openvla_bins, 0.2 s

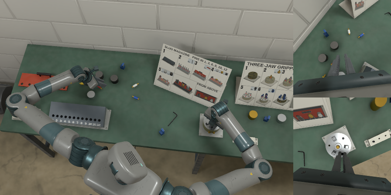R 377 168 1835, 5 41 91, 74 60 -31, 9. L -265 -85 1953, 40 17 90, 53 76 -38, 19. Base. Camera 1846, -5 -42 -91

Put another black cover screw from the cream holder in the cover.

128 127 128 132 161 201 0 128 128 128 128 128 128 38 128 128 128
